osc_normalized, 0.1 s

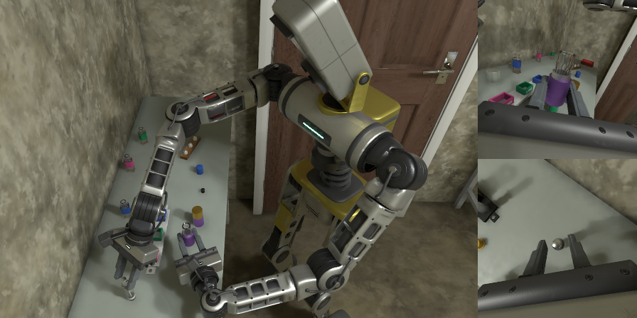R 659 -48 92, 52 15 -84, 27 -96 0, 36. L 470 -65 99, -22 -98 0, -98 22 1, 30. Base. Camera 688 492 969, -41 -58 -71, -82 58 -1

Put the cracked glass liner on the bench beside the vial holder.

[-0.034, -0.010, 0.056, 0.000, -0.001, 0.007, 0.16, 0.000, 0.000, 0.000, 0.000, 0.000, 0.000, 1.00, 0.000, 0.000, 0.000]
